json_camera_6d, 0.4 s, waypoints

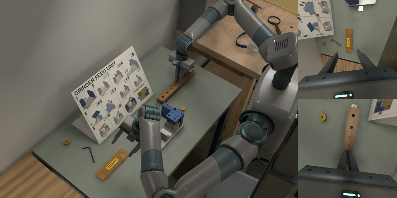R 162 -105 1995, -4 65 76, -79 -49 38, 9. L -109 202 1537, -43 55 72, 79 61 1, 77. Camera 1487, 4 -65 -76
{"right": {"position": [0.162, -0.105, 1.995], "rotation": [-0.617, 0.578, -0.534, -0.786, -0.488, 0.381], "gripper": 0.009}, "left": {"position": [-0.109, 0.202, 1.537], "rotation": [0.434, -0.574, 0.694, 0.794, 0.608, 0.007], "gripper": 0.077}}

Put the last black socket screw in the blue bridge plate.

{"right": {"position": [0.163, -0.105, 1.904], "rotation": [-0.617, 0.578, -0.533, -0.786, -0.488, 0.380], "gripper": 0.000}, "left": {"position": [-0.108, 0.202, 1.536], "rotation": [0.434, -0.574, 0.694, 0.794, 0.608, 0.007], "gripper": 0.077}}
